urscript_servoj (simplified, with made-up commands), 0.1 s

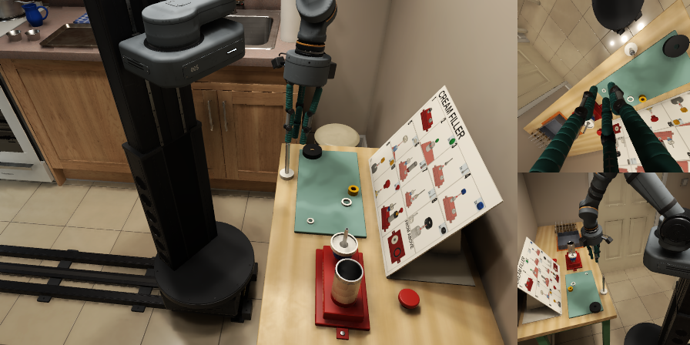R joints -90 95 39 114 -40 31 -22, 418 54 1065, 5 -24 -97, -61 76 -22, 26. Torso joints 961. Base. Camera 863 -567 1615, -51 55 -66, 75 66 -2
servoj([-1.5745, 1.6650, 0.6742, 1.9865, -0.6936, 0.5450, -0.3926])
rq_move(204)
set_torso([0.961])
set_base([0.000, 0.000, 0.0000])

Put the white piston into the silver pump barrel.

servoj([-1.5069, 1.6605, 0.6127, 2.1719, -0.3723, 0.3801, -0.7136])
set_base([0.000, 0.000, 0.0002])
